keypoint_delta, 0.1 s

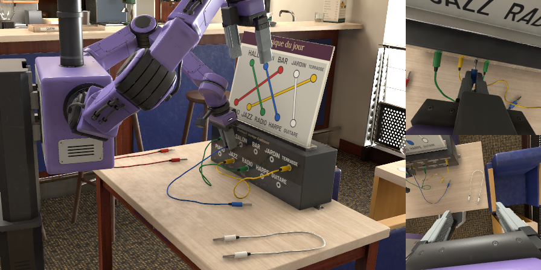R 109 163 1133, 22 97 11, 56 -4 -83, 94. L 105 521 1582, 30 93 19, 53 0 -85, 12. Base. Camera 644, 1 30 95, 100 -3 0

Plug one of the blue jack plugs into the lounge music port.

R500500500 L506500504493500510506500490 B500500500
